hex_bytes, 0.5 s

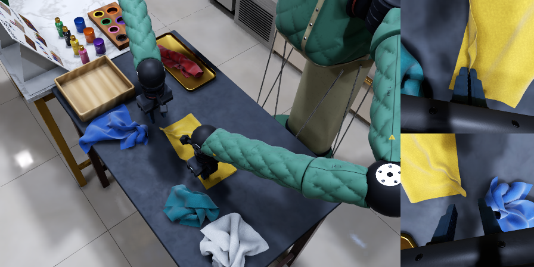R -146 1005 795, 0 100 0, -79 0 -61, 35. L 18 1087 612, 0 100 0, 79 0 61, 2. Base. Camera 1104, 0 81 58, 100 0 0

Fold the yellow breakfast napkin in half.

800800800800800800AF97EA80B7C9800800800F85800800800
